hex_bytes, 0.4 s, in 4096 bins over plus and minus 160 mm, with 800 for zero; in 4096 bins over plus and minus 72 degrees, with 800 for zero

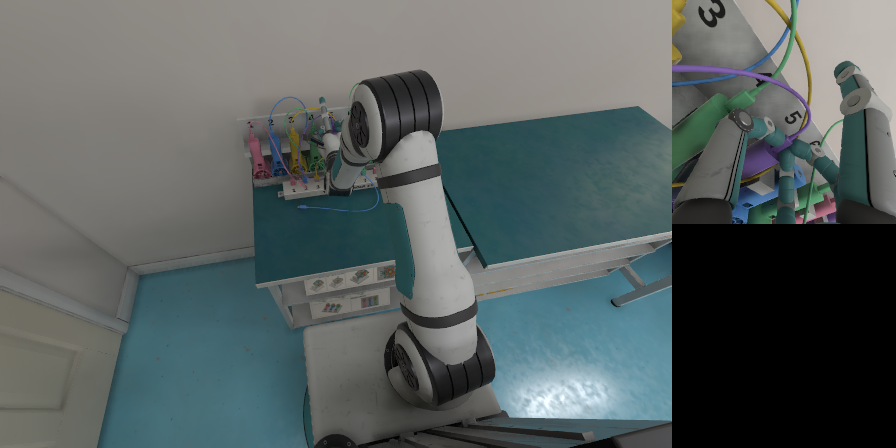R -8 570 775, -7 -1 100, 100 -4 7, 10, tips 0 -12 132, 89 -29 145, 9 11 133, -4 12 132, -89 -30 145. Base. Head -10 56. Camera 756, 0 83 56, 100 0 0

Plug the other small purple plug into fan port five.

8177FF7FF800800800FFF800800800800800800800800800800800800800800800800800800800800
